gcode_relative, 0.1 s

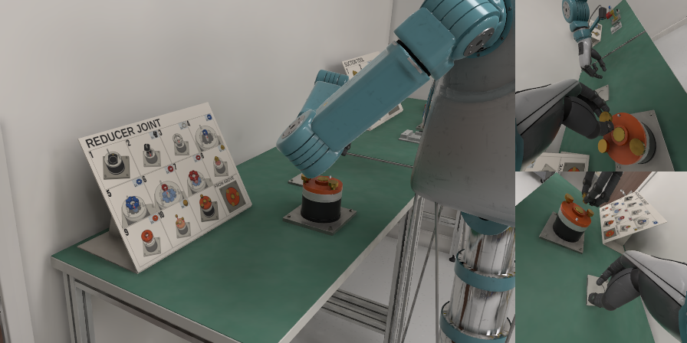R 528 -146 104, 0 0 -100, 25 97 0, 10, tips 16 29 124, 15 65 126, 7 43 74. L 414 42 165, 0 0 -100, -68 74 0, 17, tips 15 -29 124, 24 -61 125, 6 -62 125. Base. Camera -364 1022 589, 68 -64 -36, -68 -73 3

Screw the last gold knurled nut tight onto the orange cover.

T1 G91 G1 X0.0 Y0.0 Z0.0 A0.0 B0.0 C0.0 S10.6
T2 G91 G1 X0.7 Y-4.4 Z-6.6 A0.0 B0.0 C0.0 S2.5
